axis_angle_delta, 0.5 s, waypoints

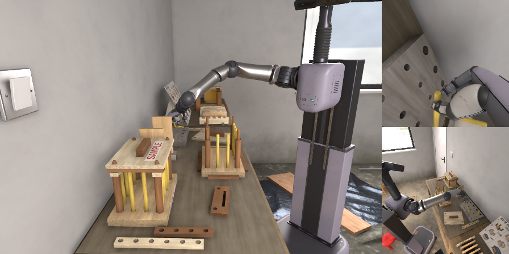R 537 -506 115, -38 -28 -88, 59 -80 0, 1, tips 12 29 104, 13 49 106, 5 37 58, -8 34 51. Base. Camera 1243 582 483, -57 -77 -28, -80 60 -2

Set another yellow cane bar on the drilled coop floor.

position: -0.1 0.6 4.0; rotation: 0.48 -0.77 -0.42 24.0; gripper: 0.0; thumb: 0.0 0.6 -0.2; index: 0.1 -0.6 -0.2; middle: 0.0 0.0 0.0; ring: 0.0 0.1 -0.1
base: 0.0 0.0 0.0
